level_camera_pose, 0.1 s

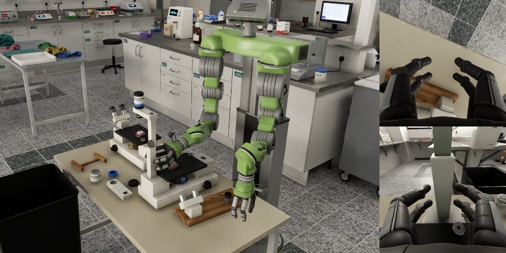R -151 776 1419, -76 24 -60, -62 -1 78, 46, tips 19 -31 146, 18 31 146, -18 31 147, -18 -31 146. L 224 869 1189, 0 100 0, -52 0 -86, 45, tips 18 31 147, 18 -30 147, -18 -31 147, -18 31 147. Base. Camera 976, 1 39 92, 100 -2 0
R462694605424524440438499578046t500500500i500500500m500500500r500500500 L556717547500600500448500414045t500500500i500500500m500500500r500500500 B500500500

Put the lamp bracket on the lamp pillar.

R463694606424524440438499578046i500501500m500501500
